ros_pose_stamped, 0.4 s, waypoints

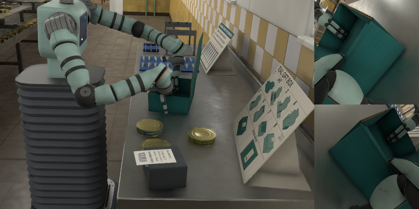R 468 -277 22, 15 -9 -98, 23 97 -6, 47, tips 13 10 104, 18 69 105, 4 69 105. L 527 -5 22, 17 2 -99, 19 98 5, 48, tips 13 -9 105, 18 -69 105, 4 -69 105. Base. Camera 380 -1629 610, 3 92 -39, 100 -2 3
right_pose: {position: {x: 0.4679, y: -0.2766, z: 0.0215}, orientation: {x: 0.112, y: 0.990, z: -0.038, w: 0.080}}
right_gripper: {position: 0.0470}
right_thumb: {thumb_x: 0.0126, thumb_y: 0.0097, thumb_z: 0.1041}
right_index: {index_x: 0.0181, index_y: 0.0694, index_z: 0.1054}
right_middle: {middle_x: 0.0037, middle_y: 0.0693, middle_z: 0.1051}
left_pose: {position: {x: 0.5270, y: -0.0054, z: 0.0223}, orientation: {x: 0.098, y: 0.991, z: 0.019, w: 0.085}}
left_gripper: {position: 0.0477}
left_thumb: {thumb_x: 0.0129, thumb_y: -0.0089, thumb_z: 0.1046}
left_index: {index_x: 0.0177, index_y: -0.0693, index_z: 0.1054}
left_middle: {middle_x: 0.0036, middle_y: -0.0692, middle_z: 0.1052}
base: {forward: 0.0000, left: 0.0000, turn_left: 0.000}

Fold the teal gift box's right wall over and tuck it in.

right_pose: {position: {x: 0.4683, y: -0.2795, z: 0.0187}, orientation: {x: 0.109, y: 0.990, z: -0.024, w: 0.086}}
right_gripper: {position: 0.0473}
right_thumb: {thumb_x: 0.0127, thumb_y: 0.0094, thumb_z: 0.1041}
right_index: {index_x: 0.0181, index_y: 0.0687, index_z: 0.1054}
right_middle: {middle_x: 0.0038, middle_y: 0.0695, middle_z: 0.1051}
left_pose: {position: {x: 0.5292, y: -0.0032, z: 0.0195}, orientation: {x: 0.101, y: 0.991, z: 0.002, w: 0.091}}
left_thumb: {thumb_x: 0.0132, thumb_y: -0.0087, thumb_z: 0.1046}
left_index: {index_x: 0.0177, index_y: -0.0695, index_z: 0.1054}
left_middle: {middle_x: 0.0036, middle_y: -0.0694, middle_z: 0.1052}
base: {forward: -0.0001, left: 0.0000, turn_left: 0.000}
